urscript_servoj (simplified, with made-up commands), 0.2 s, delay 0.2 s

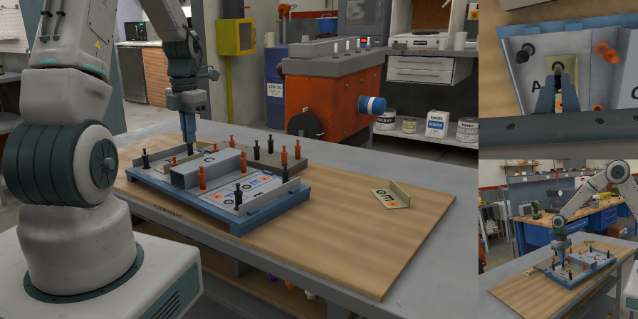R joints -16 25 -1 109 1 46 33, 515 118 966, -1 0 -100, -33 -94 0, 8. Torso joints 529. Camera -271 -437 1254, 83 44 -35, 45 -89 -5
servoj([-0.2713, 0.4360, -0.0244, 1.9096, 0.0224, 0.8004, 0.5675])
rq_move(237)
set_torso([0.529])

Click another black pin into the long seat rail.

servoj([-0.2716, 0.4634, -0.0241, 1.9135, 0.0228, 0.7734, 0.5679])
rq_move(255)
